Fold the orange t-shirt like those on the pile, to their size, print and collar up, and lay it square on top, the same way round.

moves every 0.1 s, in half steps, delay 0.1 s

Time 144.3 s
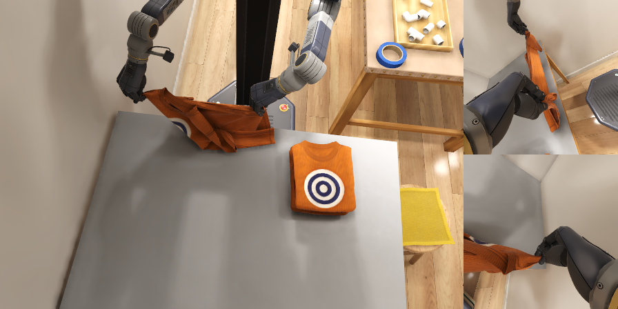C568 R423740406500600500446500416000t514573608i520546621m505536619r487547622l472549610e471699500 L520740397500600500600500501001t515466624i521450626m503450626r489457620l473451609e571706465

B476504488
B489502494
hold
hold
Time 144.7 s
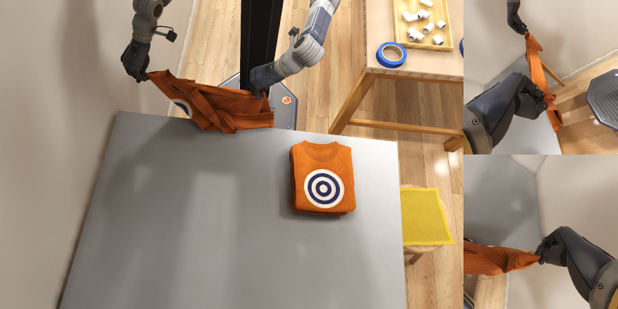C568 R423739418500600500444500417000t514573608i520546621m505536619r487547622l472549610e473699507 L520740407500600500600500498001t515466624i521450626m503450626r489457620l473451609e573706470

hold
hold
hold
hold
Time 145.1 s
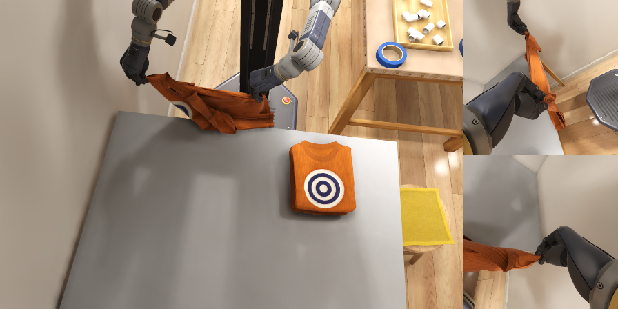C568 R423740416500600501444501417000t514573608i520546621m505536619r487547622l473549610e473699507 L520741405500600500600500498001t515466624i521450626m503450626r489457620l473451609e573706470

hold
hold
R500500500
hold
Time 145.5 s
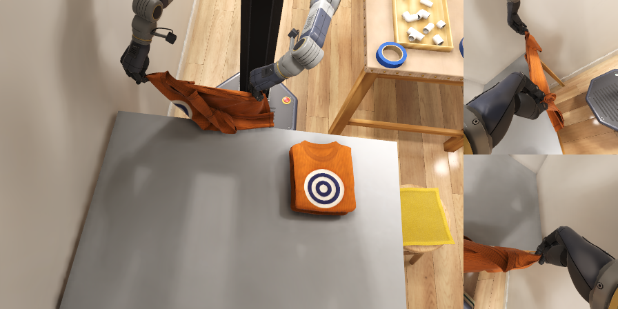C568 R423740417500600500444500417000t514573608i520546621m505536619r487547622l472549610e473699507 L520740405500600500600500498001t515466624i521450626m503450626r489457620l473451609e573706470

hold
hold
hold
hold
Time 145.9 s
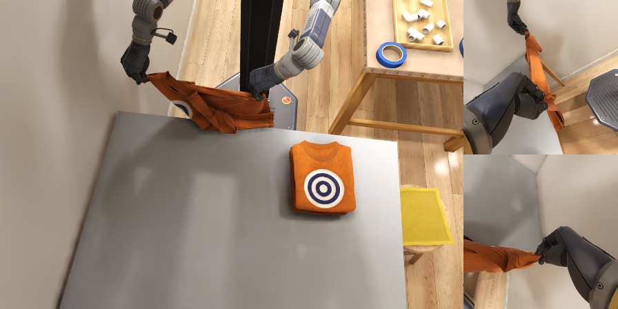C568 R423740417500600500444500417000t514573608i520546621m505536619r487547622l472549610e473699507 L520740405500600500600500498001t515466624i521450626m503450626r489457620l473451609e573706470

B498500500
B489500500
B475500500
B463500500
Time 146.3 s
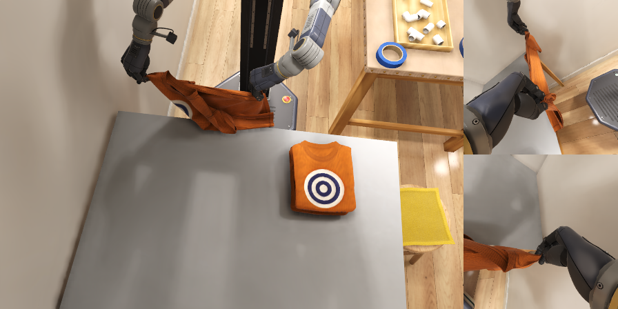C568 R424740420500600501444501417000t514573608i520546621m505536619r487547622l473549610e473699513 L520741409500600501600500498001t515466624i521450626m503450626r489457620l473451609e573706476

B461500500
B470500500
B486500500
hold
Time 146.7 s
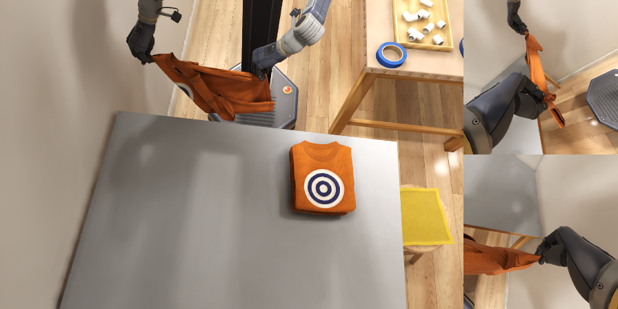C568 R426739438500600499444499417000t514573608i520546621m505536619r487547622l472549610e475699526 L523739426500600499600500498001t515466624i521450626m503450626r489457620l473451609e575706488

hold
hold
hold
hold
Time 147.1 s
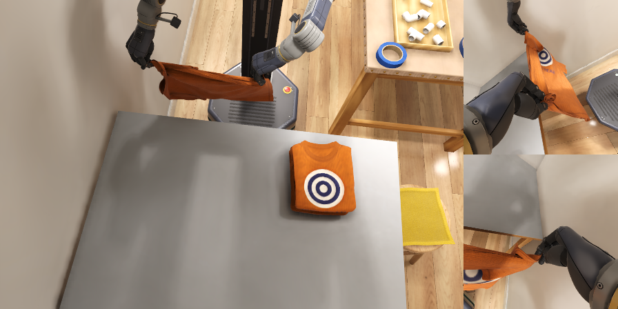C568 R425740433500600501444501417000t514573608i520546621m505536619r487547622l473549610e475699524 L522741421500600501600500498001t515466624i521450626m503450626r489457620l473451609e575706487

hold
hold
hold
hold
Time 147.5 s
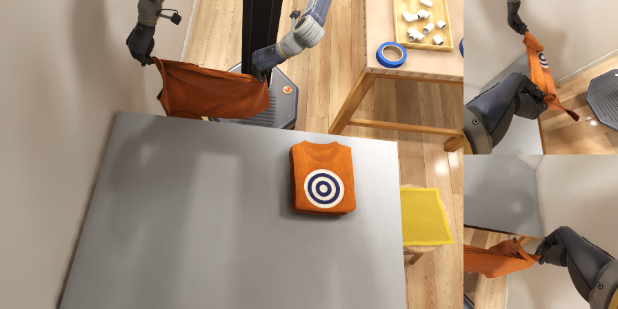C568 R425740435500600500444500417000t514573608i520546621m505536619r487547622l473549610e475699525 L522740423500600500600500498001t515466624i521450626m503450626r489457620l473451609e575706488

R500500500
hold
hold
hold
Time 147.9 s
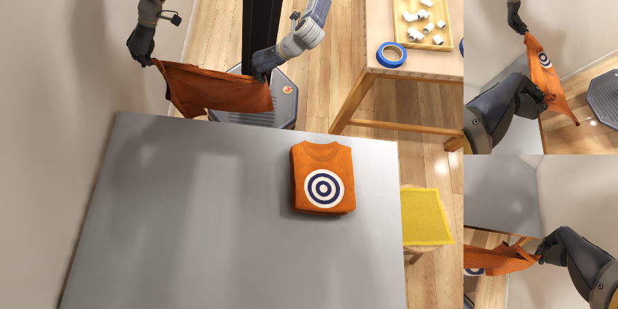C568 R426740434500600500444500417000t514573608i520546621m505536619r487547622l473549610e475699525 L522740423500600500600500498001t515466624i521450626m503450626r489457620l473451609e575706488

hold
hold
hold
R500498502
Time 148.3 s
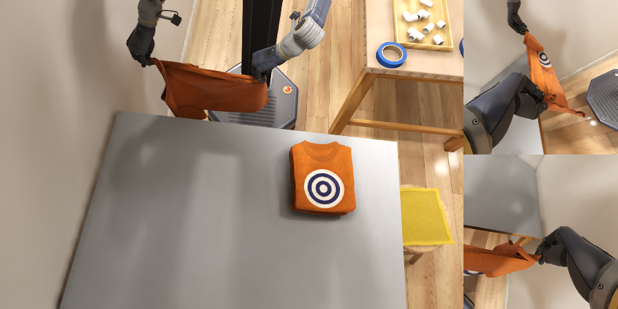C568 R426740434500600500444500417000t514573608i520546621m505536619r487547622l473549610e475699525 L522740423500600500600500498001t515466624i521450626m503450626r489457620l473451609e575706488

hold
hold
hold
hold
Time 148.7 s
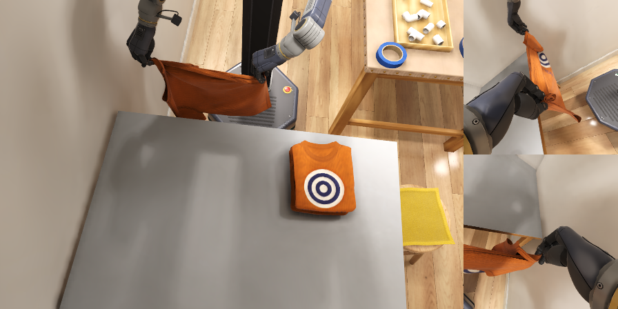C568 R426740434500600500444500417000t514573608i520546621m505536619r487547622l473549610e475699525 L522740423500600500600500498001t515466624i521450626m503450626r489457620l473451609e575706488

hold
hold
hold
hold
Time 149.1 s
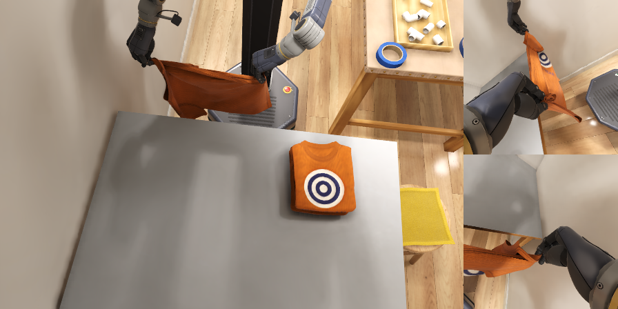C568 R426740434500600500444500417000t514573608i520546621m505536619r487547622l473549610e475699525 L522740423500600500600500498001t515466624i521450626m503450626r489457620l473451609e575706488

hold
hold
hold
hold
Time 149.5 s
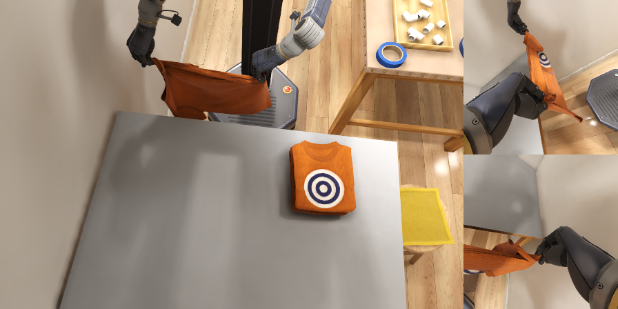C568 R426740434500600500444500417000t514573608i520546621m505536619r487547622l473549610e475699525 L522740423500600500600500498001t515466624i521450626m503450626r489457620l473451609e575706488

hold
hold
hold
hold
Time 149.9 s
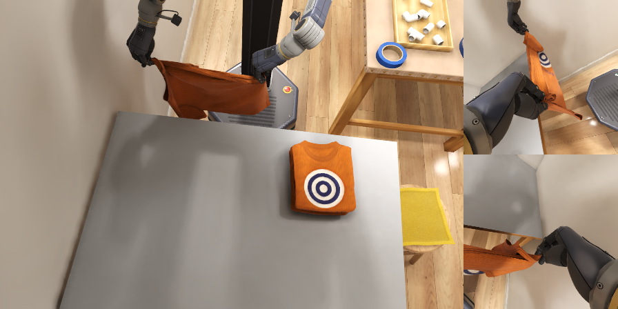C568 R426740434500600500444500417000t514573608i520546621m505536619r487547622l473549610e475699525 L522740423500600500600500498001t515466624i521450626m503450626r489457620l473451609e575706488

hold
hold
hold
hold
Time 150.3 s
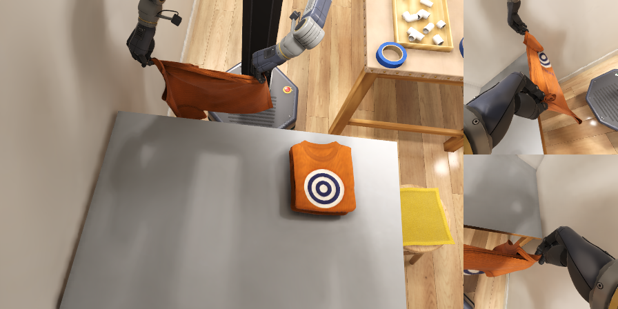C568 R426740434500600500444500417000t514573608i520546621m505536619r487547622l473549610e475699525 L522740423500600500600500498001t515466624i521450626m503450626r489457620l473451609e575706488

hold
hold
hold
R498500502 L502500502
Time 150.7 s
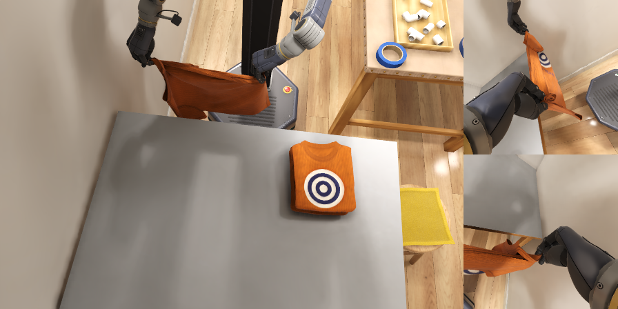C568 R426740434500600500444500417000t514573608i520546621m505536619r487547622l473549610e475699525 L522740423500600500600500498001t515466624i521450626m503450626r489457620l473451609e575706488

R498510502e500512498 L502510502e500512500
R498526502e500528498 L500526502e500528500
R498540502e500540498 L500540502e500538500
R498548502e500542500 L500550502e500540502
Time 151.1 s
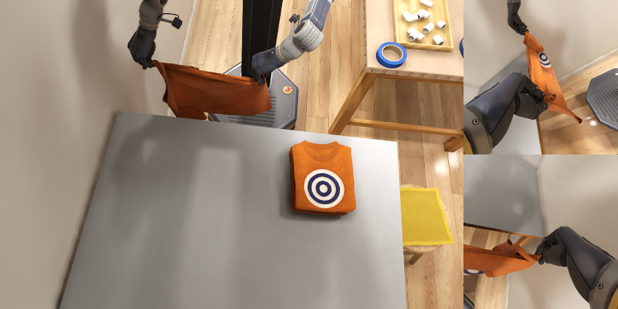C568 R426746434500600500444500417000t514573608i520546621m505536619r487547622l473549610e475704525 L522746423500600500600500498001t515466624i521450626m503450626r489457620l473451609e575712488

R500546502e500540500 L500548502e500540502
R500542502e500540500 L502542502e500540500
R498538502e500540498 L502538500e500540500
R498538502e500540498 L500538500e500540500
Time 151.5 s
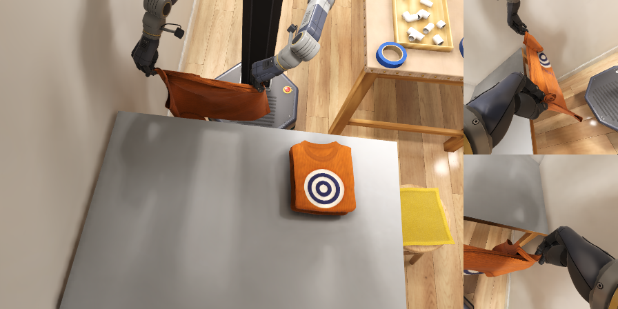C568 R426756434500600500444500417000t514573608i520546621m505536619r487547622l473549610e475713525 L522756423500600500600500498001t515466624i521450626m503450626r489457620l473451609e575721488

R498538502e500540498 L502538500e500540500
R498530502e500542498 L502532502e500540498
R498516502e500532496 L500516502e500532496
hold
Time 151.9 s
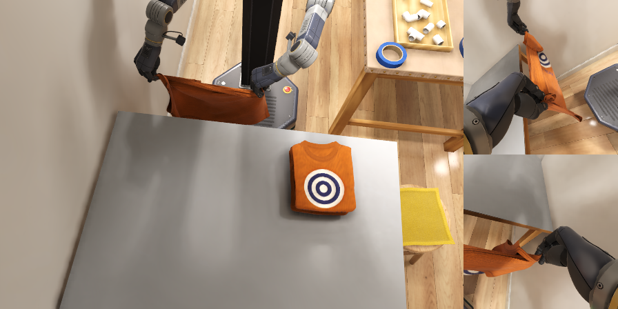C568 R426763434500600500444500417000t514573608i520546621m505536619r487547622l473549610e475721525 L522763423500600500600500498001t515466624i521450626m503450626r489457620l473451609e575729488

hold
R500498502
hold
hold
R498498502
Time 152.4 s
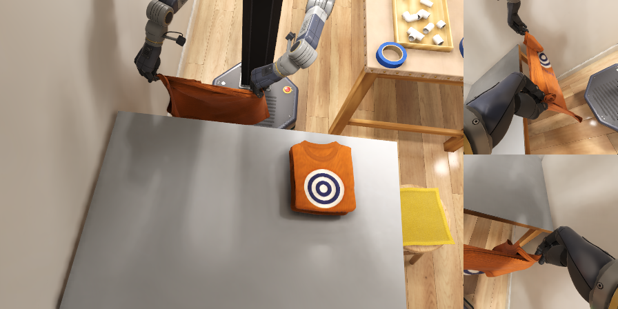C568 R426762434500600500444500417000t514573608i520546621m505536619r487547622l473549610e475721525 L522763423500600500600500498001t515466624i521450626m503450626r489457620l473451609e575729488

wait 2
R498500500 L502502500
R498502496 L500502496
R498504490 L500504490
R497506484 L499508484
